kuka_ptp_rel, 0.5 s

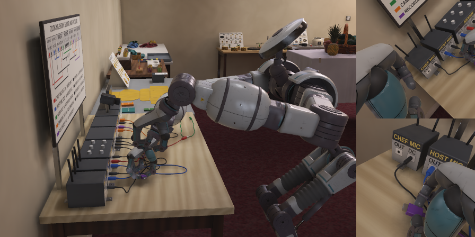R joints 119 4 -91 78 -124 55 -104, 816 327 20, -8 32 -94, 97 25 1, 4, tips 24 40 133, 27 74 136, 9 55 79. L joints 139 74 -89 84 100 -68 -12, 784 557 231, 0 0 -100, -93 37 0, 6, tips 24 -39 133, 26 -77 135, 9 -55 92. Torso joints 292. Base. Camera 793 1691 702, -8 -95 -30, -100 9 0

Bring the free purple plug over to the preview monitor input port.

R: PTP_REL {A1 1.39, A2 1.43, A3 -1.82, A4 11.02, A5 -4.42, A6 7.72, A7 8.44}
R: GRIP(0.0)
R: SET_thumb({thumb_x 0.2, thumb_y 3.9, thumb_z -1.7})
R: SET_index({index_x 0.7, index_y -3.4, index_z -2.6})
R: SET_middle({middle_x 0.0, middle_y 1.0, middle_z 0.1})
L: GRIP(6.4)
